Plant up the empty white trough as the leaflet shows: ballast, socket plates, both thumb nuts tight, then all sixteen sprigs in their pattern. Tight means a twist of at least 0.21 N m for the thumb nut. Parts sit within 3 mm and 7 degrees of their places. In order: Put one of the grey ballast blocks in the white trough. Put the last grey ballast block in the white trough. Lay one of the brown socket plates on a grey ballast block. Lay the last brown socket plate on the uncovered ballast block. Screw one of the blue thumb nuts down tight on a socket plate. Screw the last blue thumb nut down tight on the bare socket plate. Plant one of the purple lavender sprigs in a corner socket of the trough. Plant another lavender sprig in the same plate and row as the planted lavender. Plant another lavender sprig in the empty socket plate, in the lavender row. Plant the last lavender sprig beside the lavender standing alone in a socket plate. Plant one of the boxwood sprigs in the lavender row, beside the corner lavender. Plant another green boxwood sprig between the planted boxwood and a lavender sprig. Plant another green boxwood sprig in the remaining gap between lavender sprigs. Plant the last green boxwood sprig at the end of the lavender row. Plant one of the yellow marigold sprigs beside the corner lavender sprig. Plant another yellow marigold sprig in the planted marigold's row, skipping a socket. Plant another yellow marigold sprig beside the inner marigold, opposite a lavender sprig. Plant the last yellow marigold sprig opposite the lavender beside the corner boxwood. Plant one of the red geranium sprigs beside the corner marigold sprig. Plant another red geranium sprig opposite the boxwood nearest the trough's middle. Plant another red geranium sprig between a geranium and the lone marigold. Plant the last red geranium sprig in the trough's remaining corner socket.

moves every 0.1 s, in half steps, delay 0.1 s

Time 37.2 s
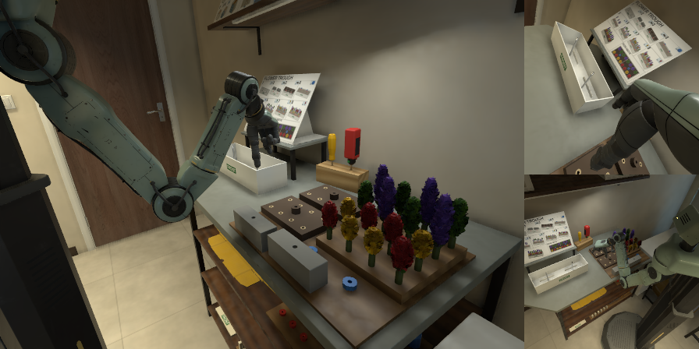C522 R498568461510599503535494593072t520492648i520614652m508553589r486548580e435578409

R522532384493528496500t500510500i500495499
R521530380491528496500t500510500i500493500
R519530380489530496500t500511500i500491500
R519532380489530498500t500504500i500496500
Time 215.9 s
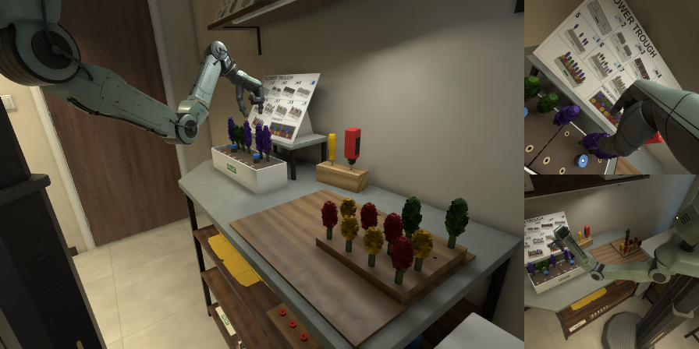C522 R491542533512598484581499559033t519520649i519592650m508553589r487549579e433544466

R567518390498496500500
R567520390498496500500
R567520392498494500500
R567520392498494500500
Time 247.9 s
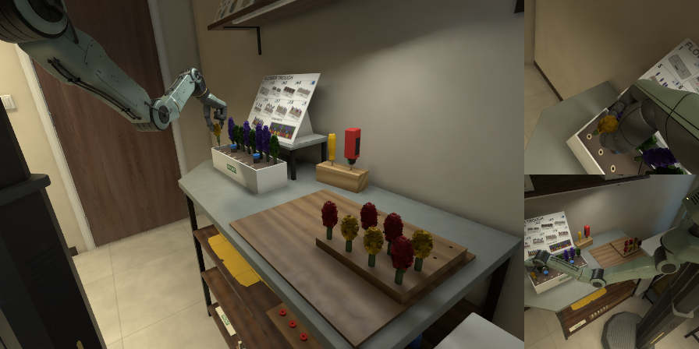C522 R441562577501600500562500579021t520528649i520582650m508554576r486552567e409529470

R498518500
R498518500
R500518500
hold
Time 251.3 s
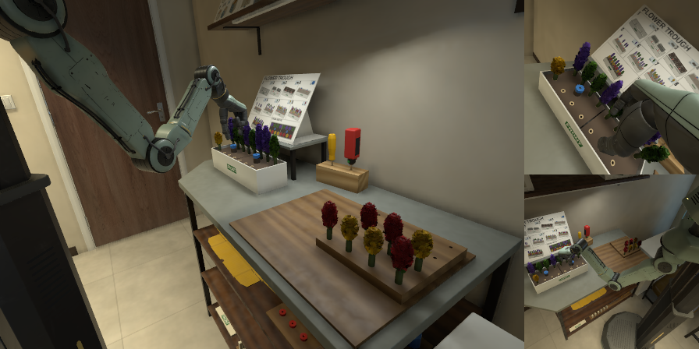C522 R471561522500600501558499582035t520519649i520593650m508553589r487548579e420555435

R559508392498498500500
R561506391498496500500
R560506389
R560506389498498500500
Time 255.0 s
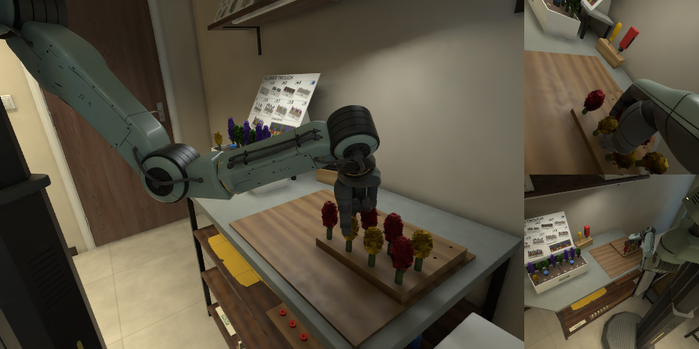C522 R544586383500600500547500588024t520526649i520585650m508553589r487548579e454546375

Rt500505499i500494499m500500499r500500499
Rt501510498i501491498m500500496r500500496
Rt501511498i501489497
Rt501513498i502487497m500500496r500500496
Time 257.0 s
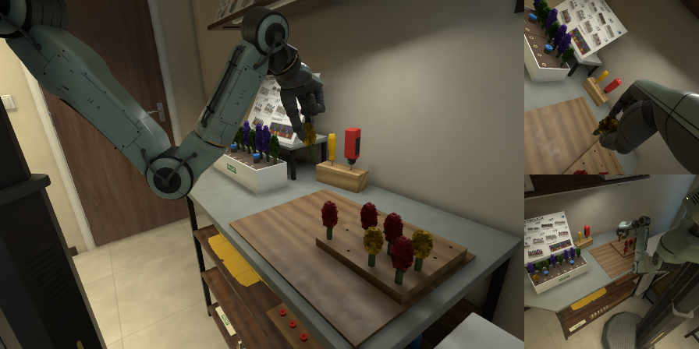C522 R524539422519598504550487586022t520528649i520583650m508554576r487552568e448552391

R444512610504502507500
R444510610504502507500
R444510610504502507500
R444512610502502508500
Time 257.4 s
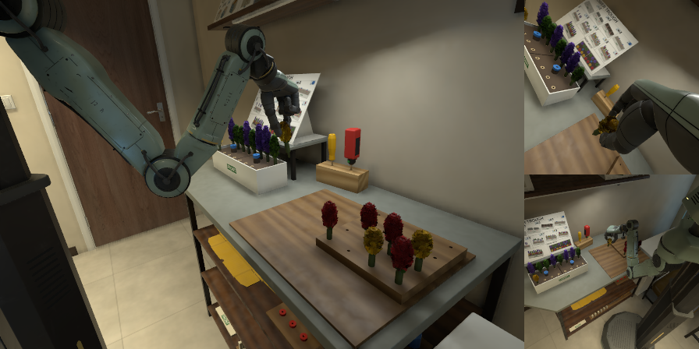C522 R510542450513599506552488584022t520528649i520583650m508554576r487552568e439556406

R442512610502502508500
R444510610501502506500
R444510610499502506500
R442510610499502506500
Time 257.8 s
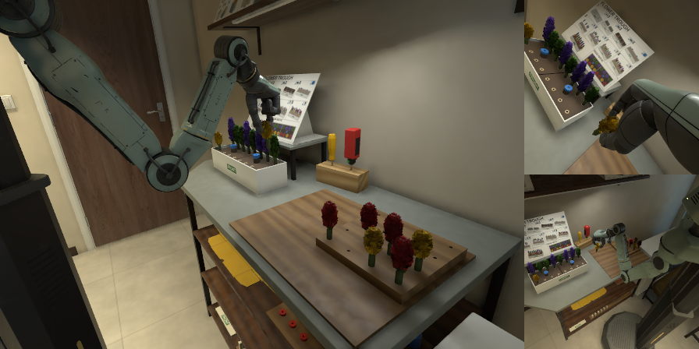C522 R498544472508600506554491583022t520528649i520583650m508554576r487552568e434556414

R442510610499504504500
R444512610499504504500
R444512610499502504500
R442510610499502502500
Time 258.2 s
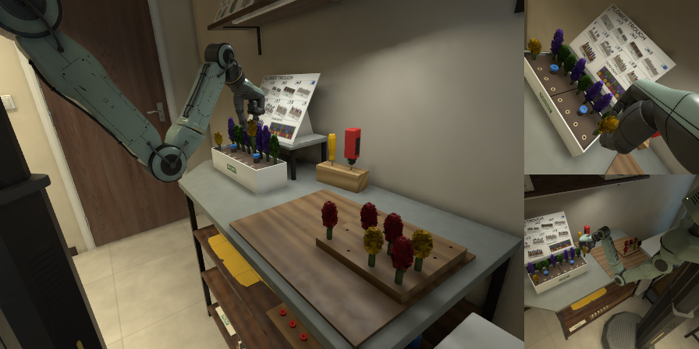C522 R484547500503600503557496582022t520528649i520583650m508554576r487552568e428554430

R442510610500504502500
R444512610500504502500
R444512610500502502500
R444514610500502500500
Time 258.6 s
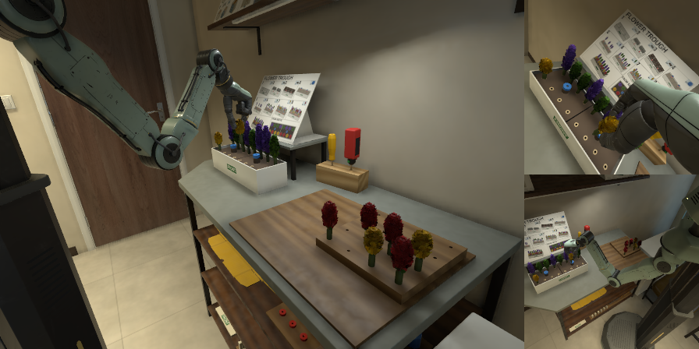C522 R471550524501600501559498580022t520528649i520583650m508554576r487552568e422549443

R443518608500502500500t502513497i501487497
R446524603500502500500
R452530593502504500500
R468540563502502500500
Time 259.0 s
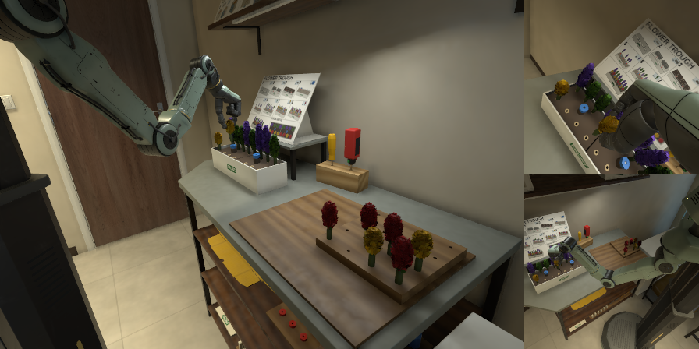C522 R458555548500600499561500579022t520528648i520583650m508554576r487552568e416542455

R485542530
R498526509
hold
hold
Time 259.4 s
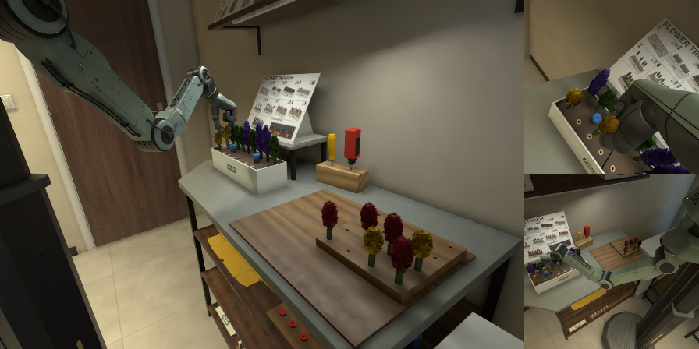C522 R455561555501600500561500579022t521528648i520583650m508554576r487552568e415543455

R502502500
R500504500
R500512498
R500520498
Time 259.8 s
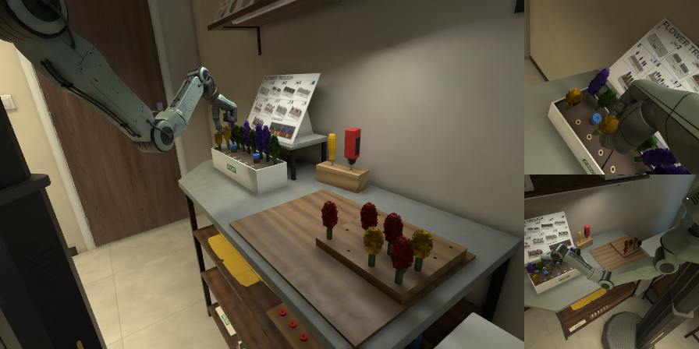C522 R455562555501600500561499579022t521528648i520583650m508554576r487552568e414543455

R500522498
R500518500
R500518500
R500518500
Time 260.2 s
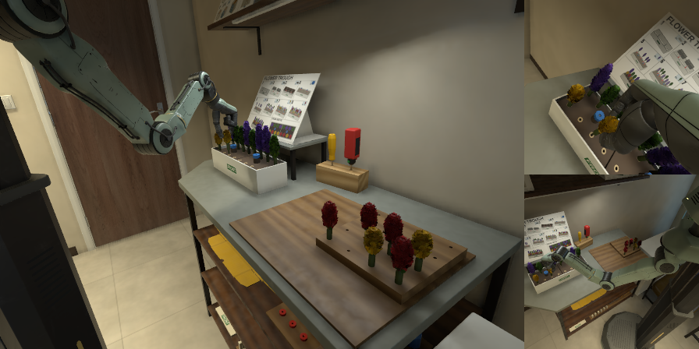C522 R455566554501600500561499579022t521528648i520583650m508554576r487552568e414544453

hold
hold
R500500500
hold
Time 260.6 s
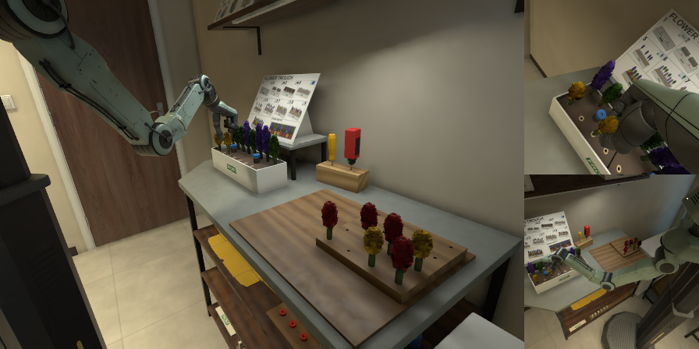C522 R455568555501600500561499579022t521528648i520583650m508554576r487552568e414545453

R500502498
R500510498
R500518500
R500518500
R500512500
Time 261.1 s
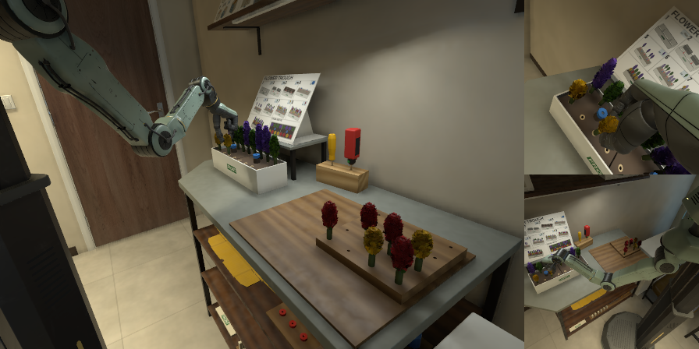C522 R455571554501600500561499579022t521528648i520583650m508554576r487552568e413546452

R500506500t500513497
hold
hold
R500502500t500507499i501493499
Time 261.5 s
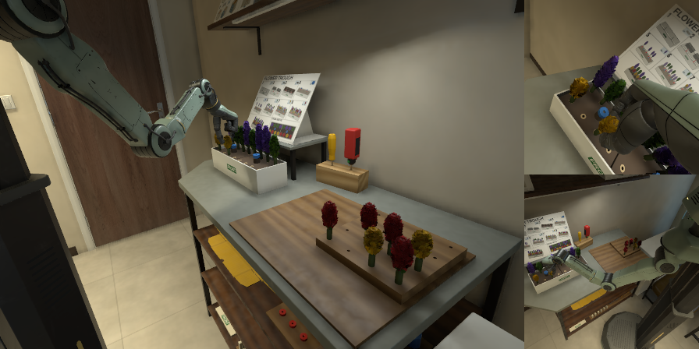C522 R455572554501600501562499579022t520528648i520583650m508554576r487552568e413546452

R500500500t501500500i500499500
Rt500499500i500501500
hold
Rt500499500i500501500
R500494500
R500472500t500495500i500505500m500500501r500500501
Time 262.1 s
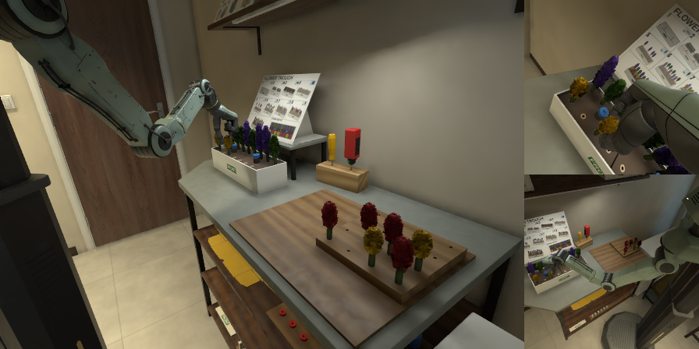C522 R455572554501600500561499579025t520526648i520585650m508554576r487552568e413546452

R503446495t500493500i500508500m500499506r500498505
R516430472m500498509r500499506
R532430443t499497500m500498509r500499506
R546452415499498502500m500500507r500499506
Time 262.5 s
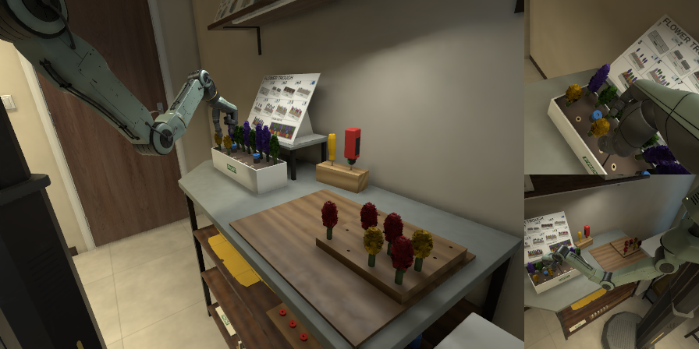C522 R457560550501600501561498579034t520519648i520593650m508552583r487551573e416545452

R556476396499496502500r500498505
R560492389r500498504
R560502387498496500500m500500501
R560508387
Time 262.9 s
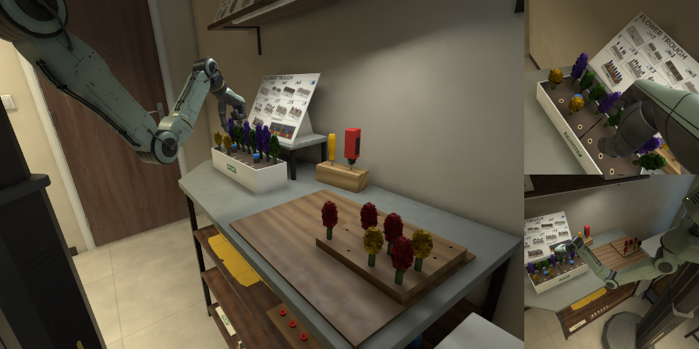C522 R468555530501600501560498580035t519519648i520593650m508553588r487549579e420550443

R562510387496498501500
R562512387497498503500m500500501
R560512389499496502500
R560512387498496500500
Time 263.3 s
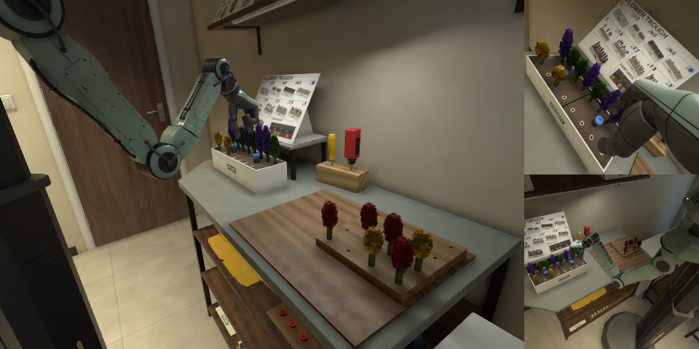C522 R483557502500600501558499582035t519519648i520593650m508552589r487548579e426557425

R560510387
R560510389498498500500
R560510389498496500500
R560512389
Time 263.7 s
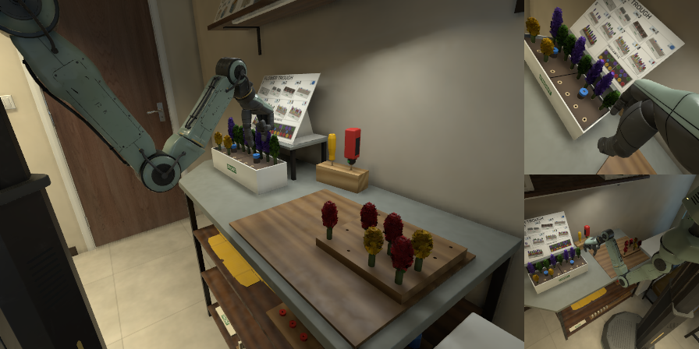C522 R496559477500600501556499583035t519519648i520593650m508552590r487548579e429559413

R560512389498498500500
R558510390
R558508390498498500500
R560510389498496500500
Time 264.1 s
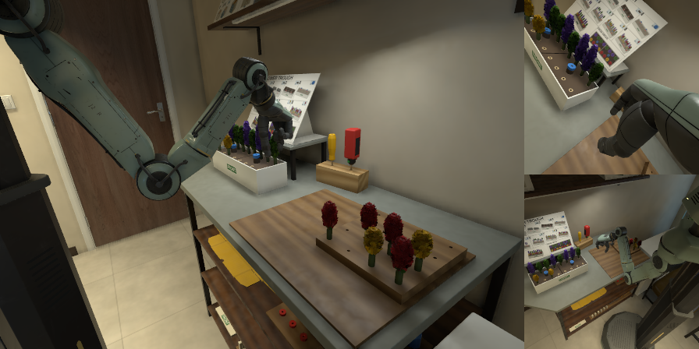C522 R507561455500600501554500584035t519519648i520593650m508552590r487548579e433559405

R560510389
R559510392498498500500
R559510392500498498500
R558510390500498498500
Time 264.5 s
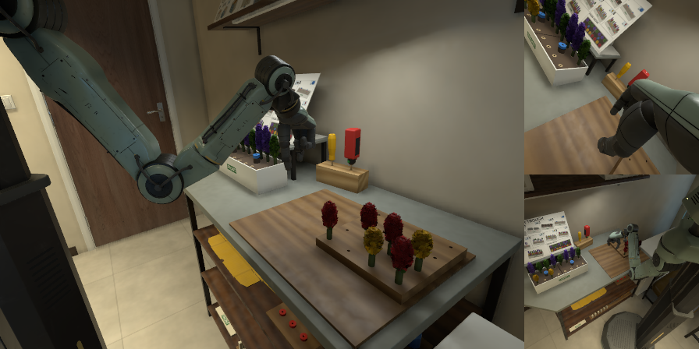C522 R522564427499600501552500586035t519519648i520593650m508552590r487548579e442555393

R558510390498498500500
R560508389498498500500
R559510392498496499500
R559512392
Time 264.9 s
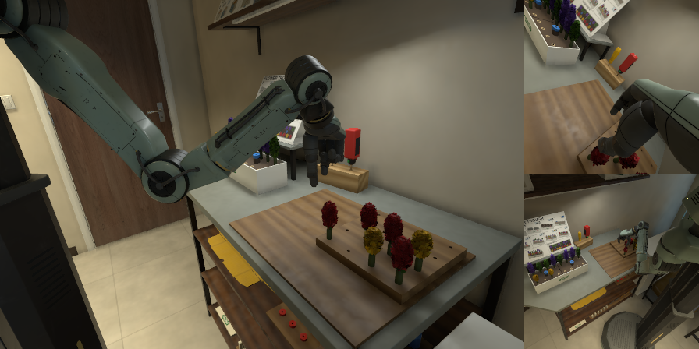C522 R534565405499600501550500587035t519519648i520593650m508552590r487548579e450551385

R559514392500498498500
R555518395
R551524404498498499500
R539530429
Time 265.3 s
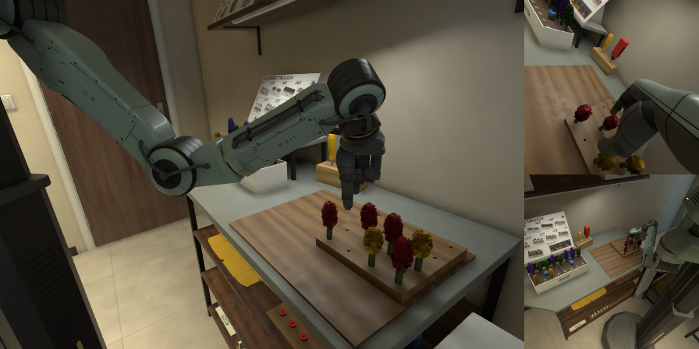C522 R548570378499600501548500588035t519519648i520593650m508552590r487548579e462538370

R524530455
R510518481498500499500
hold
hold
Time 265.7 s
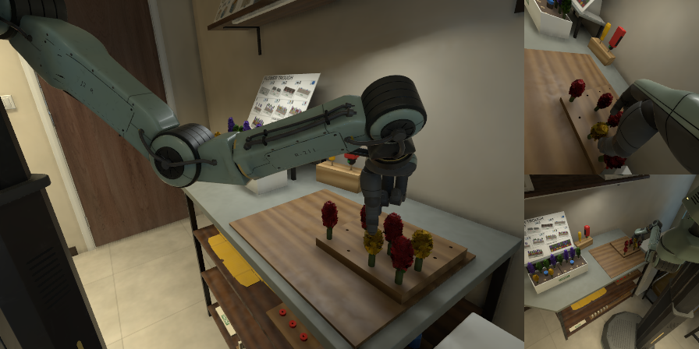C522 R553575369499600500547500588035t519519648i520593650m508552590r487548579e464535367

R500500500
R500504500t500502500i500498500
R500518500t500505500i500495500
R500534500i500495500
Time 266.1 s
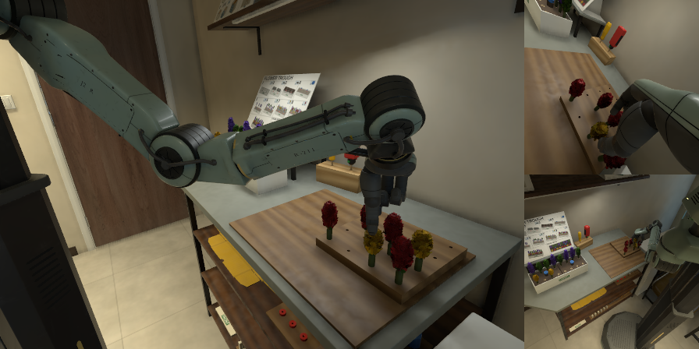C522 R553576369500600500547500588034t519519648i520592650m508552590r487548579e464535367

R498540500t500504500i500495500
R498538500500500498500t500504500i500495500
R500530500i500494500
R500518500t500504500i500494500
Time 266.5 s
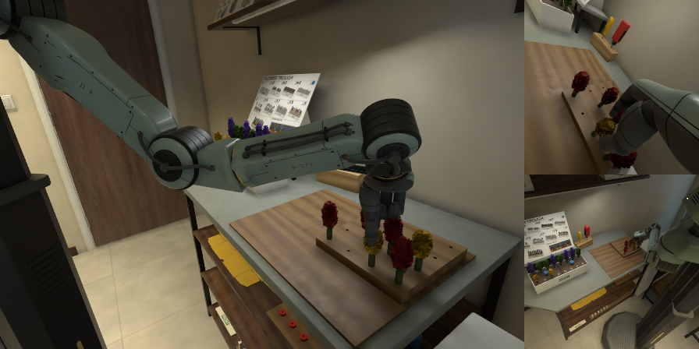C522 R553584369500600500547500588025t519525649i520585650m508552590r487548579e462537368

Rt500499500i500499500
Rt500504500i500495499m500500499r500500499
Rt500508499i501492498m500500496r500500497
Rt501512498i502489498r500500496
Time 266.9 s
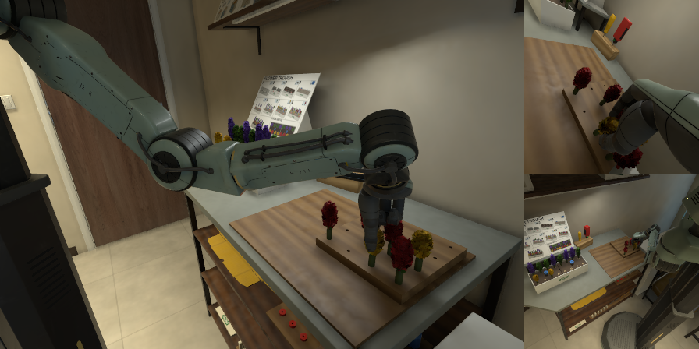C522 R553586369500600500547500588023t519525649i520583650m508552589r487548579e462537368

Rm500500496r500500496
Rt501513497i501488497m500500496r500500497
Ri501487497m500500496r500500497
R500500500m500500496r500501497
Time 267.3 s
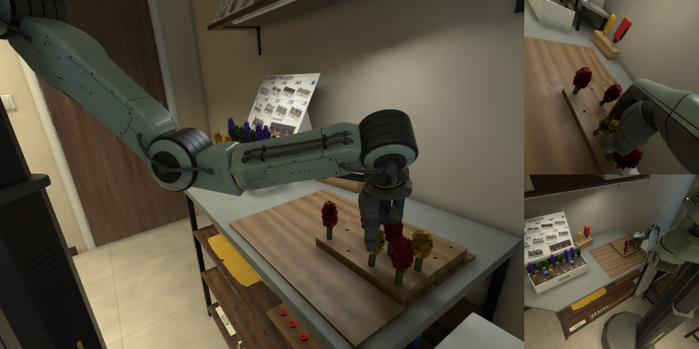C522 R553586369500600500547500588021t519527648i520582650m508553584r487548574e462537368

R500486500t501513498m500500496r500501497
R500462500500500498500i502487497m500500496r500501497
R499440502499500496500m500500497r500501497
R497426503501500496500m500501497
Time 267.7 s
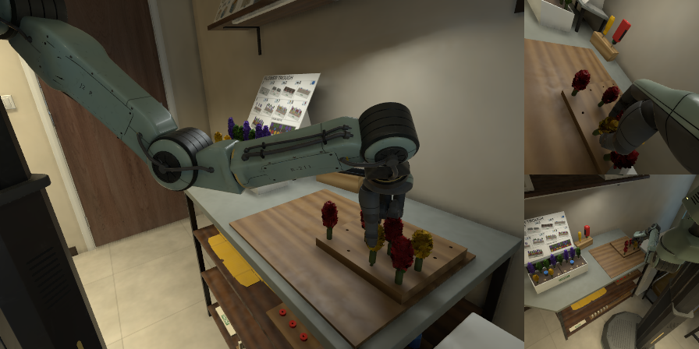C522 R553582369501600499547500588021t519527649i520582650m508553579r487549571e462537368

R493414512501500496500r500501498
R488398526499500496500
R476398547499500496500
R465408568501502498500
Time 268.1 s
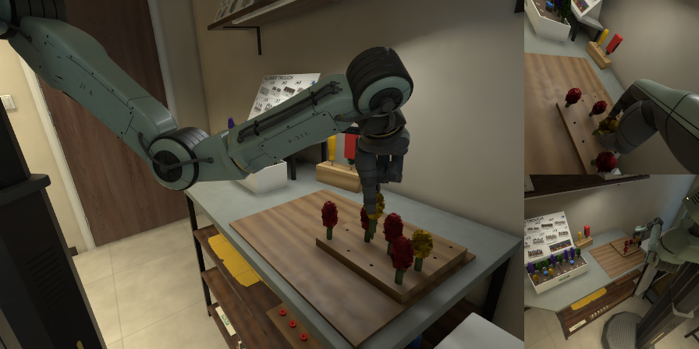C522 R551559374506600499547498588022t519527649i520582650m508554576r487551568e463537370

R454430585501502498500
R447452597501502498500
R443474606504502499500
R442490610504502499500
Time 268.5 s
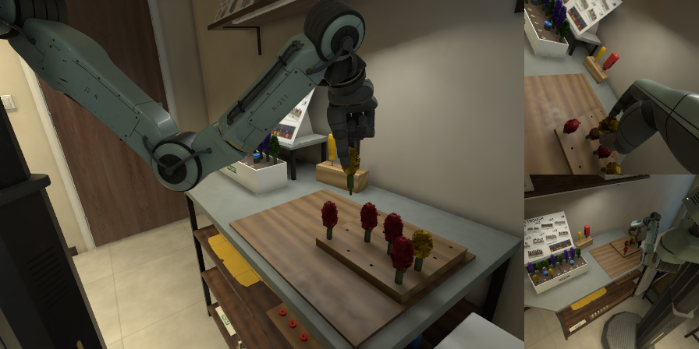C522 R541545393509600499549496587022t519527649i520582650m508554576r487551568e458543379

R442500610504502501500
R442504610505502503500
R442508610503502503500
R442508610503504503500
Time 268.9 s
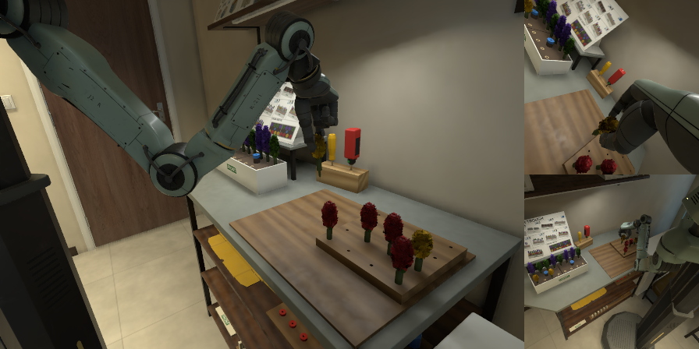C522 R529545415510600501550494586022t519527649i520582650m508554576r487551568e452549388

R444508610503504503500
R443506608503502503500
R443506608503502505500
R443506608501502506500
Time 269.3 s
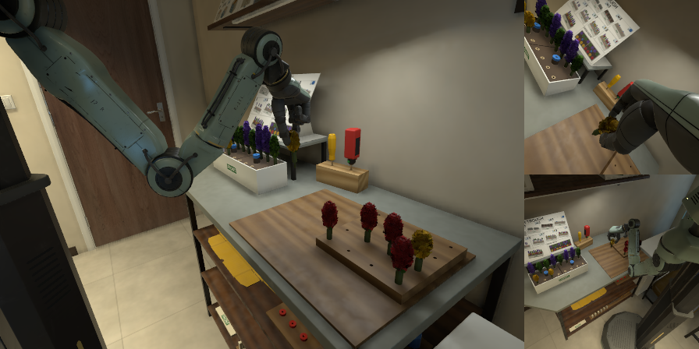C522 R515547442507600502553494584022t519527649i520582650m508554576r487551568e442555403

R444506610501502504500
R444506610501502504500
R443508608501502504500
R443506608499502504500
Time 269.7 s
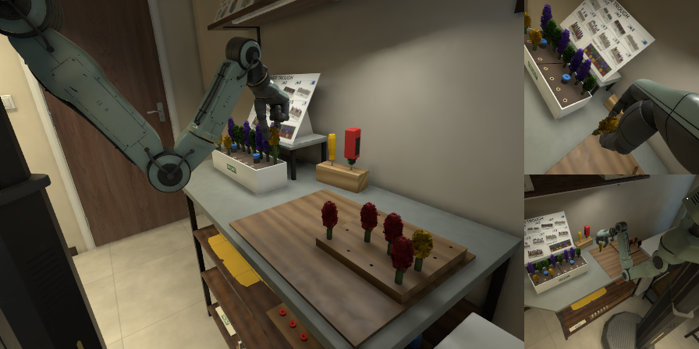C522 R504548464504600502555496584022t519527649i520582650m508554576r487551568e437556412

R443506608499502504500
R444506610500504502500
R442506610500504502500
R441504608
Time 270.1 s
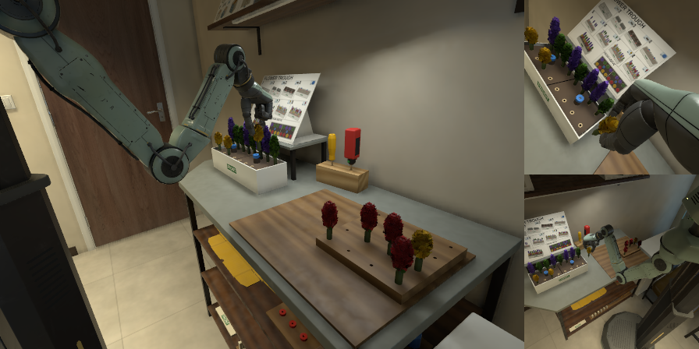C522 R491550489501600500557499582022t519527649i520582650m508554576r487551568e432555423

R443506608500502500500
R443508608502504500500
R443508608502504500500
R443512608
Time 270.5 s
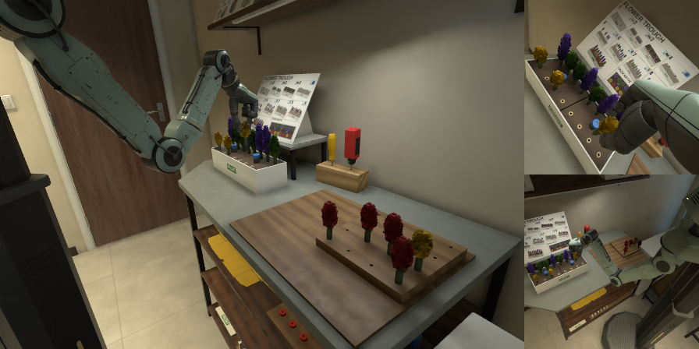C522 R477551516500600500559500580022t519527649i520582650m508554576r487551568e425551439

R447516605502502500500
R449522598
R459532578502502500500
R478540544
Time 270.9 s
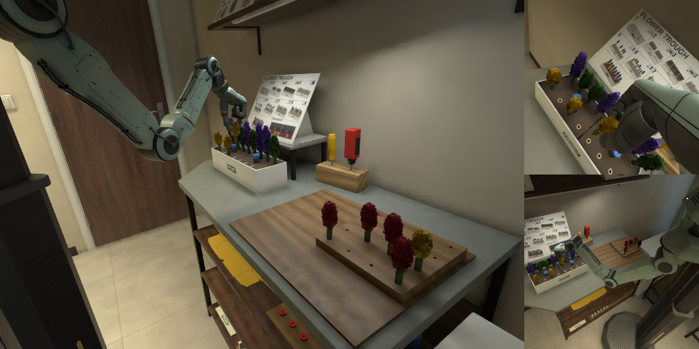C522 R465556539500600499561501580022t519527649i520582650m508554576r487551568e419546449

R492534516
R499516502
Rt502514497r500501500
hold
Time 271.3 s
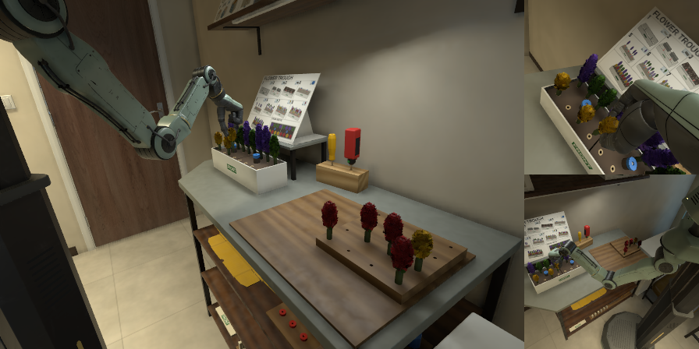C522 R462561543500600500561500579022t519527649i520582650m508554576r487551568e418547448

hold
R502510500
R502520500
R500522500
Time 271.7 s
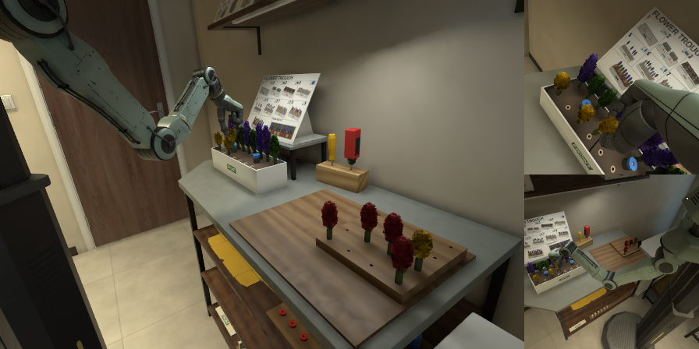C522 R463563543500600500561500579022t520527649i520582650m508554576r487552568e417548447

R500518500
R500518500
R500518500
hold
